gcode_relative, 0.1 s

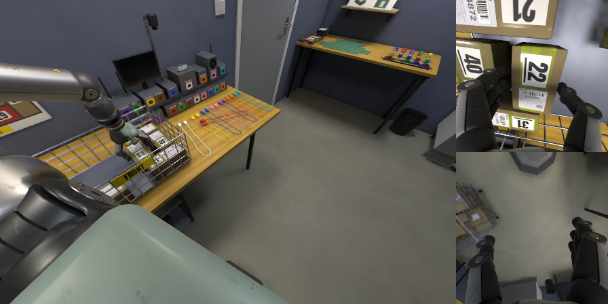R 439 -305 394, 0 0 -100, 48 88 0, 126, tips 0 -75 145, 23 74 147, 0 74 147, -23 74 147. L 349 607 88, 12 -2 -99, -96 24 -12, 82, tips 0 52 145, 23 -48 147, 0 -48 147, -23 -48 147. Base. Head 29 49. Camera 122 39 614, 58 32 -75, 48 -88 0

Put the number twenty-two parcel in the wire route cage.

T2 G91 G1 X4.7 Y-1.5 Z1.1 A-0.4 B-1.4 C0.1 S80.9
